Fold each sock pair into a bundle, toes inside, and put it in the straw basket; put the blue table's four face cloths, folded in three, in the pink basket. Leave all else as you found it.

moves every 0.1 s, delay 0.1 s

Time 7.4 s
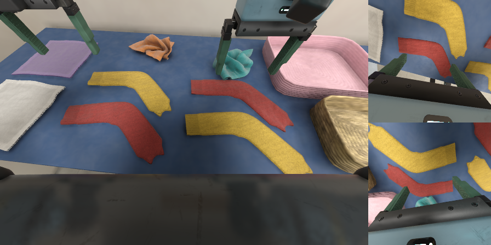C561 R538546310501600500400501501110e608503282 L438541322500600500600500500110e382505271 E500561

hold
E510497
E535488
E568476
E600464
E621457
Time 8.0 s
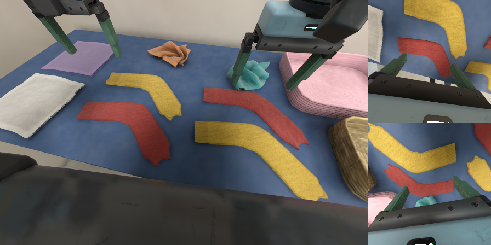C558 R550547302501600500402501517110e615504263 L453542331500600500599500483110e390506290 E510558

E625455
E611461
E581471
hold
hold
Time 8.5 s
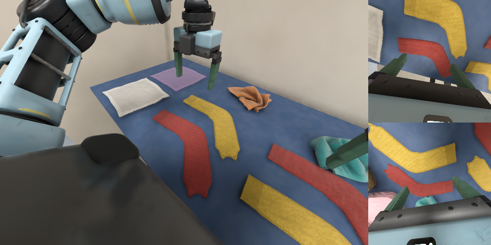C546 R580550262500600499427501568110e613507194 L514546339500600500573500432110e439510339 E543546

hold
hold
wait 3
E495500
E478501
E451503
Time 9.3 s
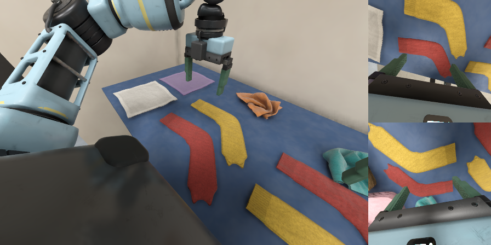C545 R581551259500600499429501571110e612508190 L518546338500600500571500430110e442510341 E544545

E420505
E391506
E367507
E349508
E339509
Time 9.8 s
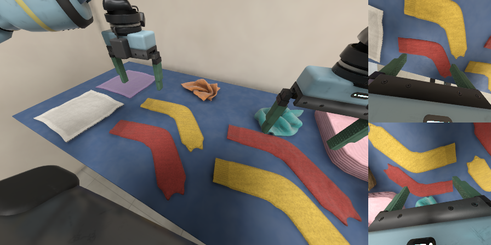C547 R557550294501600500404501528110e617507248 L464545332500600500596500473110e397510298 E516547

E339509
E347509
E363508
E386506
E416505
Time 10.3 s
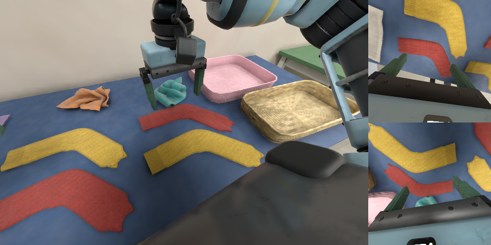C549 R494549314501600500414501448110e568506327 L402545272500600500585500552110e381509199 E468549

E450503
hold
hold
hold
hold
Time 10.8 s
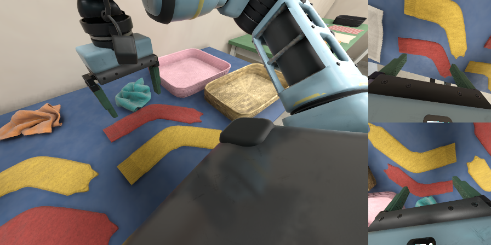C550 R475549310501600500429501430110e544506340 L395544247500600500571500570110e392508172 E455550

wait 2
E501500
E515504
E544511
E579519
E608526
E624530
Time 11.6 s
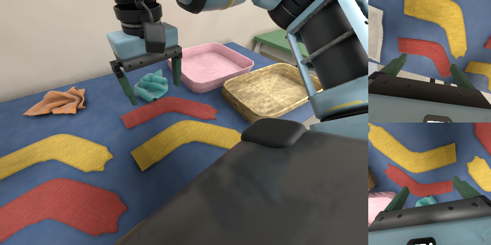C553 R491548315501600500416501446110e565505330 L401543270500600500584500554110e382507197 E467553

E622530
E603525
E569517
hold
hold
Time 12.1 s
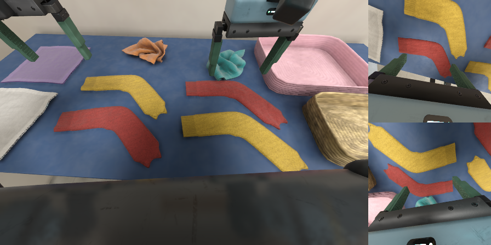C561 R536546311501600500400501498110e607503285 L435541320500600500600500503110e381505268 E498561

hold
hold
hold
hold
R512501498500505500494 L520501507500500500494
R524502496500511500488 L539502515500500500488
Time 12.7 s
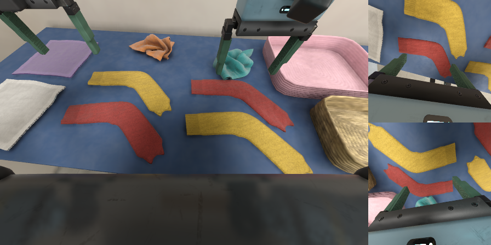C561 R539546310501600500400501501110e609503282 L439541322500600500600500500110e383505271 E500561

R530503496500513500500 L548504518
R528504496500513500494 L546505517500501500494e535494524
R525505495500513500500 L543507516e535494521
R525506496500513500494 L541509515500500500494
R525507497500513500500 L541511514
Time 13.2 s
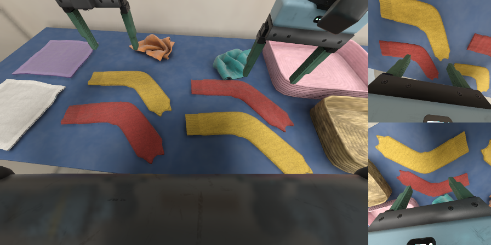C561 R553548307500600500403501525086e620506275 L463544331500600500600500499086e400502284 E500561

R525509497500513500494 L540513513501500499494
R523510497500512500500e518507483 L538513512
R522511497500513500494e516507484 L536514511500501500494
R522512498500513500500e515509485 L535516511500501500500
R522513499500513500494e514509485 L534517510500500500494
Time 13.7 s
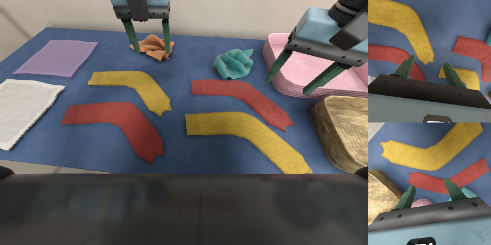C561 R566553306500600500412500548074e629510266 L484551338500600499600500498074e419505293 E500561

R521513499500512500500 L532518509
R520514499500512500491 L531518508501500500492e530508507
R519517500500512500500 L530520507e528508505
R519520500500512500490 L529523506500501499493e527511505
R518527500500512500500 L528528505
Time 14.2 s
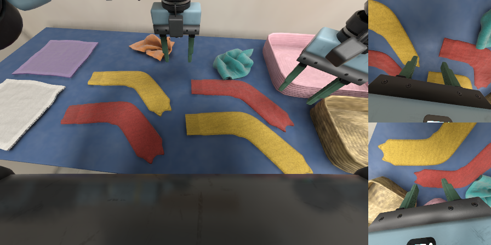C561 R577561305500600500425500567052e636516259 L501561342500600500600500498054e436509298 E500561

R517533500500512500491 L526533505500500500492
R517537500500511500500 L525536504
R515536500500510500500 L522536503
R509523500500507500500 L513523502
hold
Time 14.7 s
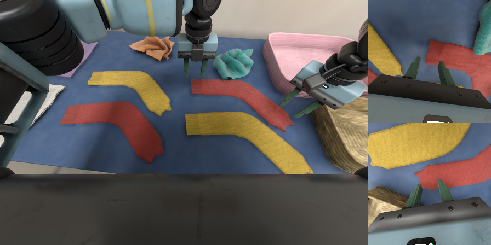C561 R586579305500600499441500580040e641524252 L514579344500600499600500498045e449519300 E500561

R500500500
hold
R500502500 L500502500
R500510501 L500511502
R499519501e500501501 L500520503
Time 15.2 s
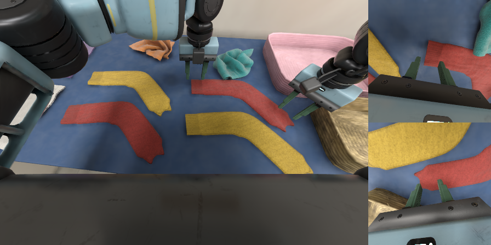C561 R586580305500600500442500581040e642525252 L514580344500600500600500498045e450521300 E500561

R499522501 L500522503
R500518501 L500518503
R500514500 L500514502
R500510500 L500510501
R500507499 L500507500e501500500
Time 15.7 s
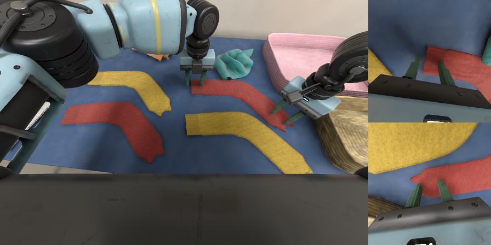C561 R586590305500600500442500581040e641527253 L514590346500600500600500498045e451527301 E500561

R500505500 L500504500
hold
hold
L500501500
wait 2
R500502500 L500502500
R500503500 L500503500
hold
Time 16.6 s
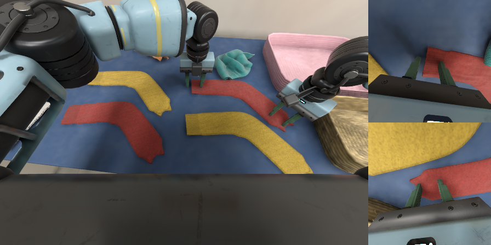C561 R586592305500600500442500581040e641528253 L514592346500600500600500498045e452527301 E500561

hold
R500502501500500500492 L501503500500500500494
R499502502500500500490 L502502500500500500489
R498502502 L503502500
R499502502500500500492 L502502500500500501490
R499502502 L503502500
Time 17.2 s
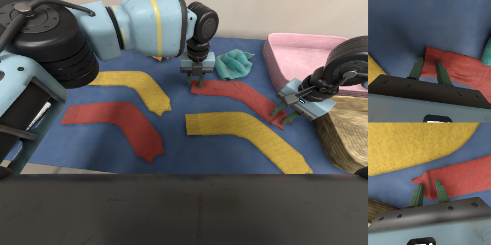C561 R585592306500600500442500581030e641528254 L515592346501600500600499498034e452527301 E500561

R499502502500500500497 L502502500500500501497
R498502502 L503502500
R498502502499500500494 L503502500500500500494
R499502502 L503502500
R499502502500500500496 L502502501500500500495
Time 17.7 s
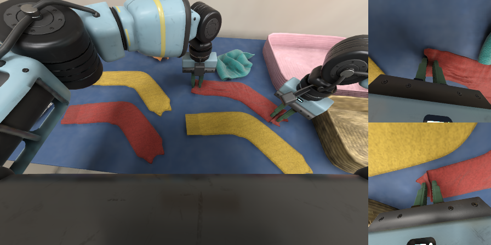C561 R585592307500600500442500581013e641528255 L516592346500600500600500498015e454527301 E500561

R499502502 L503502501
R499502502500500500497 L503502500500500500497
R499502502 L503502500
R499502502 L502502500500500501495
R498502502 L503502500
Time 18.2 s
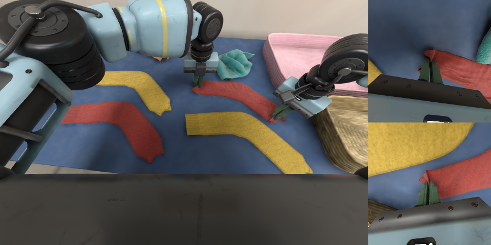C561 R584592308500600500441500581005e640528256 L518592346501600500600499498005e455528300 E500561

L503502500
R499502501
hold
hold
hold
R500494501 L501494500
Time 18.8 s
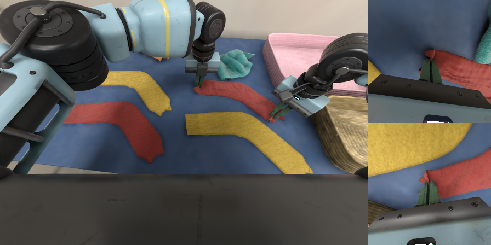C561 R583592309500600500442500581005e640528257 L518592346500600500600500498003e456528300 E500561

R500486501 L501486500
R499480501 L500479501
R499478500 L500478500
R499478500 L500478500
R498477501e498490501 L500477500
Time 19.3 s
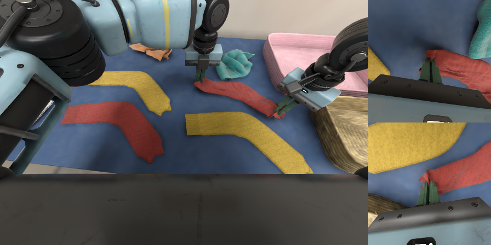C561 R583584309500600500442500581005e640526256 L519584345500600500600500498003e456524300 E500561

R497475501e497488502 L498475500
R495472501e496487503 L496472500
R492468500499499500500 L493468500500499500500
R489465501 L490464500e493479496
R485465500 L486464500e491478496
